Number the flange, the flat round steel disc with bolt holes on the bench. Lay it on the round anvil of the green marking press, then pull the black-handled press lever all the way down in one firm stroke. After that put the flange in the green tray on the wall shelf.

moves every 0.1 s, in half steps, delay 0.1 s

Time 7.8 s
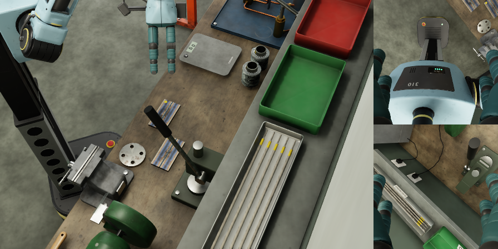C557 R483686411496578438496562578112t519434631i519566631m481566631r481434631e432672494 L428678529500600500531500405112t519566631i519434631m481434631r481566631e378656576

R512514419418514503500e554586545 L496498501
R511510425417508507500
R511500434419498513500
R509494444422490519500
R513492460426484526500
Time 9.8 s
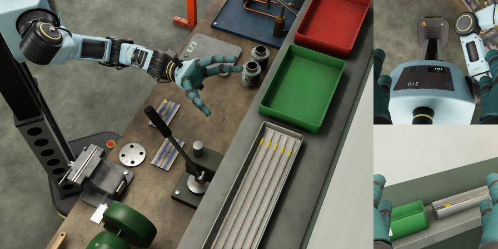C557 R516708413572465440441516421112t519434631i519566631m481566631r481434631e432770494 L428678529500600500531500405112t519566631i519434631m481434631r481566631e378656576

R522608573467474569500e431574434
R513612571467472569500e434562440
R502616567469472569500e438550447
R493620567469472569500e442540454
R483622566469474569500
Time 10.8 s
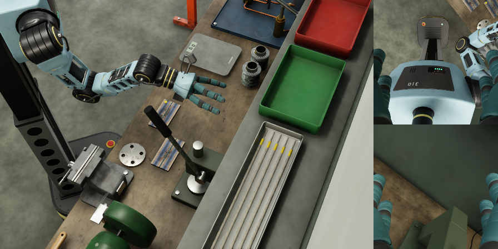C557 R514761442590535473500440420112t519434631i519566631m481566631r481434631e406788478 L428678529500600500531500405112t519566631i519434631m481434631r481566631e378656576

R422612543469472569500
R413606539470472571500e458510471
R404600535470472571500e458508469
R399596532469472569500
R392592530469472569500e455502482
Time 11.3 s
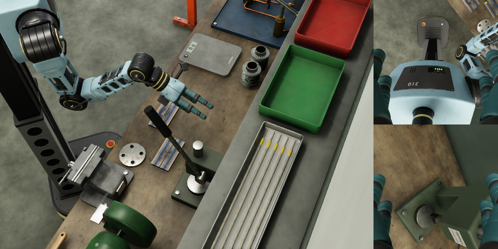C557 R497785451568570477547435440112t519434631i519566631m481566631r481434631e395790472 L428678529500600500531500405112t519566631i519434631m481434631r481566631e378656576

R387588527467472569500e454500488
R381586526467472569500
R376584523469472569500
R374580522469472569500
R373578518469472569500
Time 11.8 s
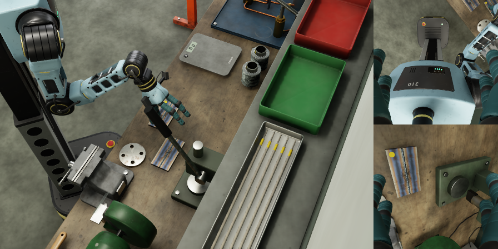C557 R471804456533589468584457467112t519434631i519566631m481566631r481434631e383789468 L428678529500600500531500405112t519566631i519434631m481434631r481566631e378656576

R377572517470474565500e446490505
R384566515473476560500e445488521
R403554515479480550500
R421542513483484541500
R450526506490490525500
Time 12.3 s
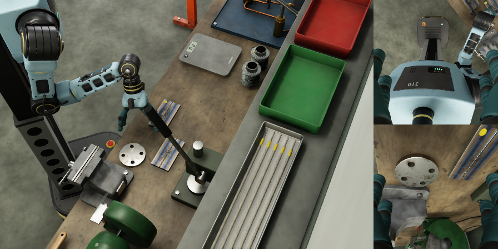C557 R447819459502588453599492489112t519434631i519566631m481566631r481434631e372787469 L428678530500600500531500405112t519566631i519434631m481434631r481566631e378656576

hold
R492504500
hold
hold
hold
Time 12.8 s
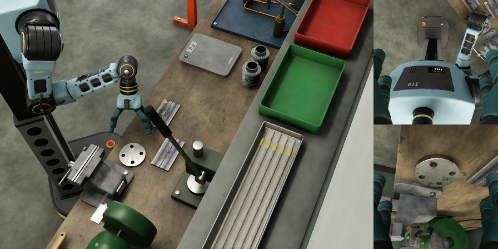C557 R442821459496586450600500492112t519434631i519566631m481566631r481434631e371787468 L428678529500600500531500405112t519566631i519434631m481434631r481566631e378656576

hold
hold
R496498501
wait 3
R497506488492500500500t500503500i500497500m500497500r500503500
R496514474482500502500t500507502i500489503m500489503r500511503e496498501
R496524458474500502500t500503500i500497500m500497500r500503500e493496504
R496530448467500502500t500509502i500485503m500485503r500515503e494498499
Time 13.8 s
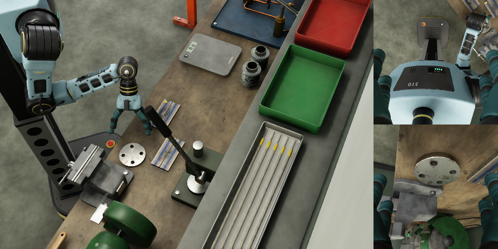C557 R442823457495583445600500492106t519438632i519561632m481561632r481439632e371786468 L428678530500600500531500405112t519566631i519434631m481434631r481566631e378656576

R495536444466498502500t500498499i500503499m500503499r500497499
R495540446466498502500
R495546454472498503500i500507498m500507498r500493498
R496552464478500501500t500498499
R496548476485500499500
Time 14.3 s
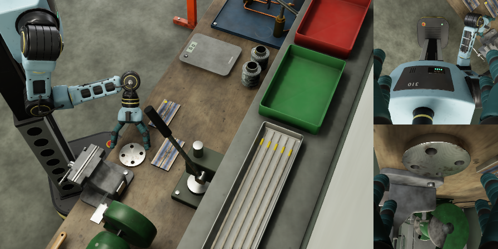C557 R442831445494568427600501493108t519437631i519561632m481561632r481439632e371787465 L428678529500600500531500405112t519566631i519434631m481434631r481566631e378656576

R497540486492500500500
R497524495
hold
hold
Rt500506500i500495499m500495499r500505499
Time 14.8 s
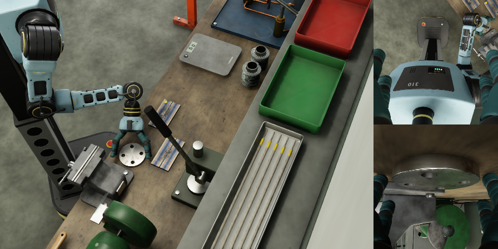C557 R441837442494564423600500493109t519437631i519562632m481562632r481438632e372787465 L428678529500600500531500405112t519566631i519434631m481434631r481566631e378656576

R498500500t500512500i500489499m500489499r500511499
Rt500512500i500489500m500489500r500511500
Rt500512500i500488500m500488500r500512500
Rt500504500i500493500m500488496r500512496
Rt500499501i500499501m500488492r500512492
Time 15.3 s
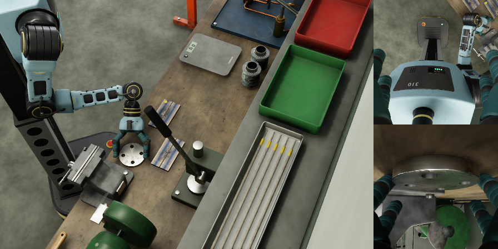C557 R441837442494564424600500493090t519448631i519555631m481549631r481451631e372787465 L428678529500600500531500405112t519566631i519434631m481434631r481566631e378656576

Rt500498500m500485485r500515485
Rm500485484r500515484
Ri500499500m500487486r500513486
Rt500507501i500490501m500499503r500501503
Rt500518501i500473501m500491505r500509505
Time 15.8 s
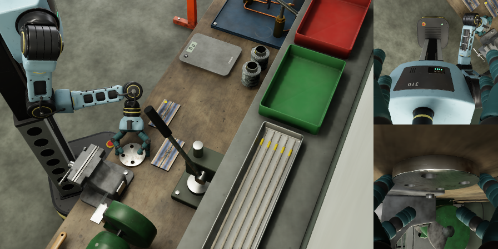C557 R441837443494564424600500493093t518446631i519555631m481529614r481471614e372787465 L428678530500600500531500405112t519566631i519434631m481434631r481566631e378656576

Rt500528499i500457496m500482501r500518501
Rt500530498i500454494m500477494r500523494
Rt500531498i500452493m500483489r500517489
Rt500530498m500492493r500508493
Rm500499497r500501497
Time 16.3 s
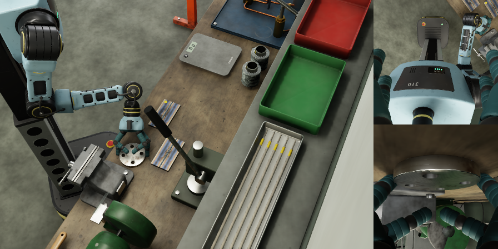C557 R441837443494564424600500493088t518450631i519553631m481509612r481491612e372787465 L428678530500600500531500405112t519566631i519434631m481434631r481566631e378656576

Rm500503501r500497501
hold
hold
R500480516
R501460531500498500500
R502444534497492495500e485494516
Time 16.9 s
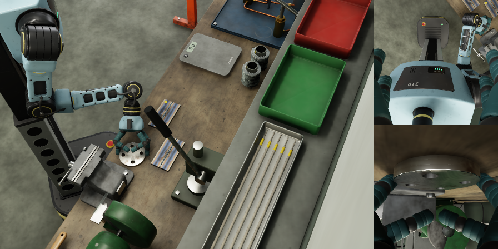C557 R442835444495564424600500493087t519450631i519553631m481511612r481489612e372787466 L428678529500600500531500405112t519566631i519434631m481434631r481566631e378656576

R501440522492482492500e470488511
R500446498487472487500e456482488
R502458475486466483500
R507470461486460483500
R512478456486458483500
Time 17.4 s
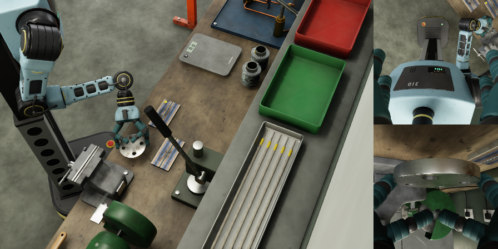C557 R443825443516558420599491513087t519450631i519553631m481511612r481489612e363783461 L428678530500600500531500405112t519566631i519434631m481434631r481566631e378656576

R518480455487456487500
R522482456489456488500
R527482459490454492500
R534484461490454494500
R540484462491452498500
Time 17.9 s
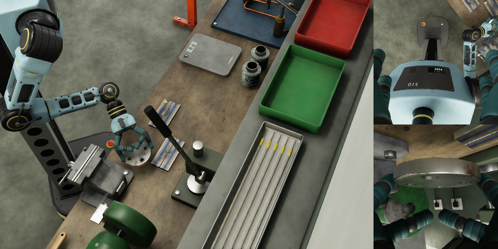C557 R450822434546549426588486545087t519450631i519553631m481511612r481489612e357776444 L428678529500600500531500405112t519566631i519434631m481434631r481566631e378656576

R545486463494452501500
R551488465495454505500
R558490468496454509500
R565492470499456513500
R568494474500456516500e548460417
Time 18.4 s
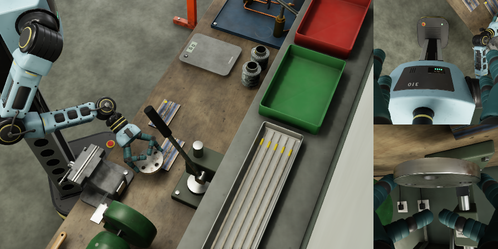C557 R462821426566550444568492573087t519450631i519553631m481511612r481489612e360768427 L428678529500600500531500405112t519566631i519434631m481434631r481566631e378656576

R567494478500460518500
R564494483500464518500
R554494487500470516500
R543494492499476515500
R526494496
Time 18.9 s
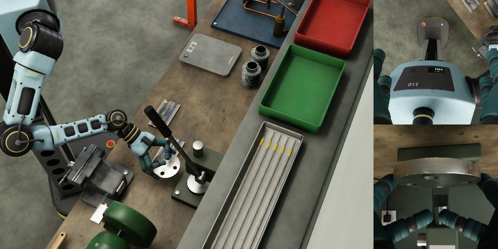C557 R476821422571559461548499588087t519450631i519553631m481511612r481489612e372761414 L429678529500600500531500405112t519566631i519434631m481434631r481566631e378656577

hold
R500496500500498502500
R496496501
hold
hold
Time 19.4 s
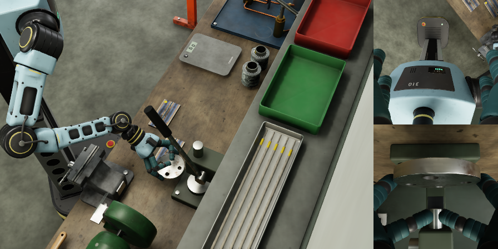C557 R478821422571560464545500589087t519450631i519553631m481511612r481489612e374760412 L428678529500600500531500405112t519566631i519434631m481434631r481566631e378656577

R516498490497500495500
R536500479496500491500
R556502468493500487500
R563502464492500485500
R559502470492500483500
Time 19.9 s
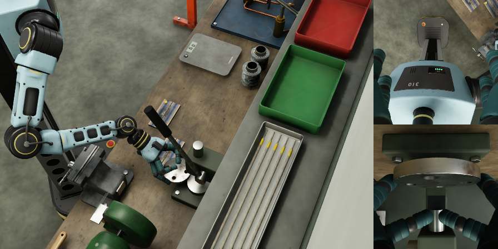C557 R486822417575554462545500589087t519450631i519553631m481511612r481489612e378763413 L428678529500600500531500405112t519566631i519434631m481434631r481566631e378656577

R547504474491500481500
R535502481491500481500
R524502488491500481500
R519504491491500481500i501452493
R517504492491500481500i501452493
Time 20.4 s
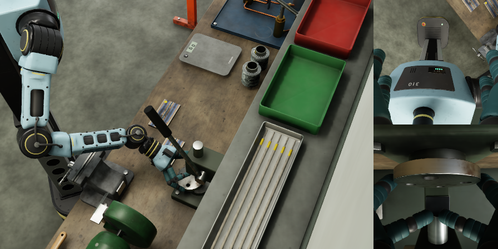C557 R495823413581542459546500589087t519450631i519553631m481511612r481489612e382770418 L428678529500600500531500405112t519566631i519434631m481434631r481566631e378656577

R515504492492500483500i501452493
R513506495493500487500t500522500i501463498
R508504498494500491500t500508501i500487501
Rt500499500i500501500m500501500r500499500
Rt500497500i500503500m500504500r500496500
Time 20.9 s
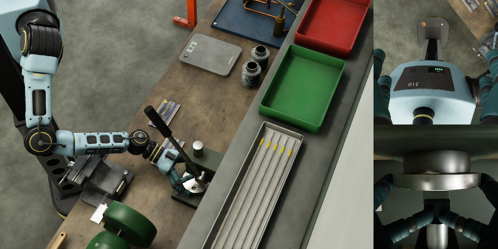C557 R498824411584532457546500589090t519448631i519555631m481511612r481489612e383774423 L428678529500600500531500405112t519566631i519434631m481434631r481566631e378656576

Rt500495500i500505500m500506500r500494500
Rt500484500i500512500m500524506r500476506
Rt500486500i500510500m500539518r500461518
Rt500492500m500546519r500454519
Ri500501500
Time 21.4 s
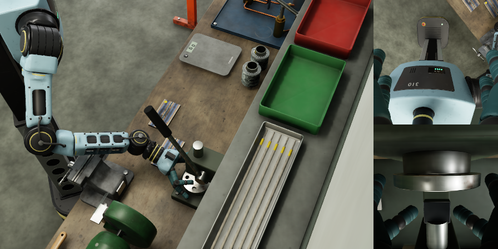C557 R498824411584532457546500589112t519433631i519566631m481545628r481455628e383775423 L428678529500600500531500405112t519566631i519434631m481434631r481566631e378656576

Rm500520503r500480503
Rm500509499r500491499
Rm500504499r500496499
hold
hold
R471488515505500505500
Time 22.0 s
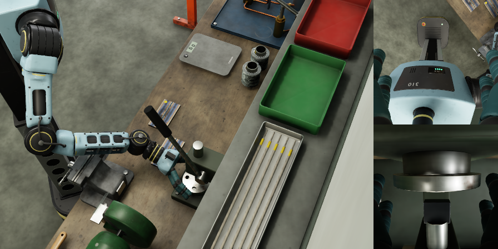C557 R498824411584532457546500589112t519433631i519566631m481566631r481434631e383775423 L428678529500600500531500405112t519566631i519434631m481434631r481566631e378656576

R448474531509502510500t500506500i500494500m500494500r500506500e463470476
R436452542507510502500t500512500i500488500m500488500r500512500
R441430545504524489500t500511500i500488500m500488500r500512500
R454412542498536474500t500511500i500489500m500488500r500512500
R467398535494546466500t500511500i500489500m500489500r500511500
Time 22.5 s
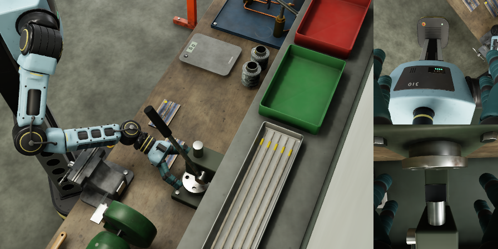C557 R488816418581534452552497585094t519445631i519555631m481555631r481445631e373773425 L428678529500600500531500405112t519566631i519434631m481434631r481566631e378656576

R476392528491552463500t500511498i500489497m500488496r500512496
R479388524491556463500t500511492i500489492m500489491r500512491e520552577
R482386521491556463500t500507496i500493499m500492499r500508499
R483384516490558465500t500516498i500476498m500476496r500524496
R484384512490558467500t500502496i500497496m500498497r500502497
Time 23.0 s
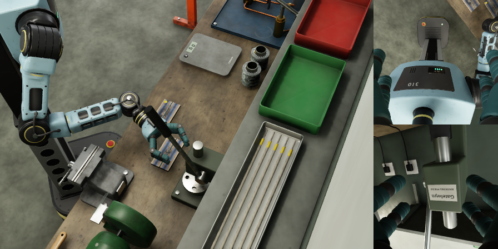C557 R483793422563513423577484561064t519460626i519540628m481540627r481461627e377783440 L428678529500600500531500405112t519566631i519434631m481434631r481566631e378656576

R486382510491560469500t500509498i500485496m500486496r500514496
R488382509491560471500t500494496i500509494m500509496r500491496
R489380507489562472500t500502499i500497499m500497498r500503498
R490380502490562474500t500494498i500510497m500510498r500490498
R490378500492562473500e622496572
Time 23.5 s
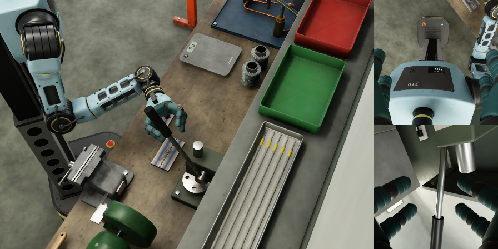C557 R480769423526497403592469526051t519465623i519532624m481532623r481468623e398789455 L428678529500600500531500405112t519566631i519434631m481434631r481566631e378656576

R491378496492562475500m500507499e620486591
R490380494492560477500i500503499e620472599
R488390484493556481500e613462576
R485400471494548483500e598456551
R479426445495534489500e565468513
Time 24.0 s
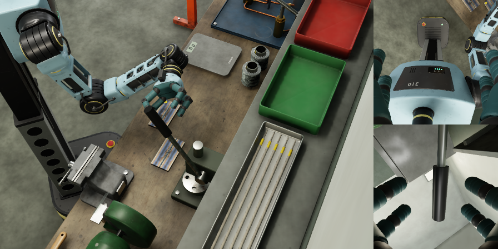C557 R477744421481492402588455487061t519461622i519539622m481539622r481461622e422784471 L428678530500600500531500405112t519566631i519434631m481434631r481566631e378656576

R473452428496520493500
R470476427
R475486438t500506494i500493493m500493493r500507493
R483492463i500493494
Rt500506494i500493494m500493494r500507494
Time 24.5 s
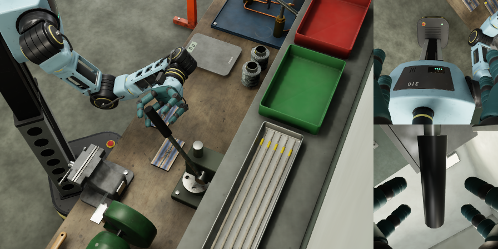C557 R473736407469492405584451477055t519465619i519536619m481536619r481464619e425782468 L428678529500600500531500405112t519566631i519434631m481434631r481566631e378656576

R496498499t500506494i500494494m500494494r500506494
Rt500505495i500495495m500495495r500505495
Rt500504496i500496496m500496496r500504496
Rt500503497i500497497m500497497r500503497
Rt500503498i500497498m500497498r500503498
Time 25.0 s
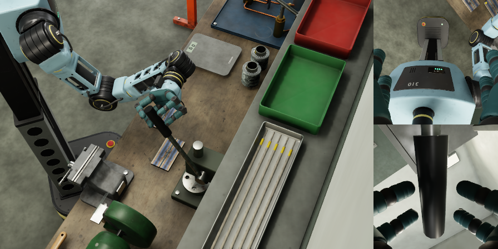C557 R472736406469491405584451477038t519473611i519527612m481527612r481473612e425782467 L428678530500600500531500405112t519566631i519434631m481434631r481566631e378656576

Rt500503498i500497498m500497498r500503498
Rt500504498i500497498m500497498r500503498
Rt500504499i500497499m500497499r500503499
Rt500505500i500496500m500496500r500504500
Rt500501500i500495500m500495500r500505500
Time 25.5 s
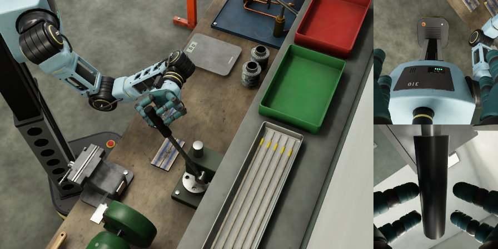C557 R472736406469491405584450477030t519478609i519524609m481523609r481476609e425782467 L428678529500600500531500405112t519566631i519434631m481434631r481566631e378656576

Rt500499500i500495500m500495500r500505500
Ri500495500m500495500r500500499
Ri500495500m500495500
Ri500495500m500499500
Rt500507496i500491494m500491494r500512494
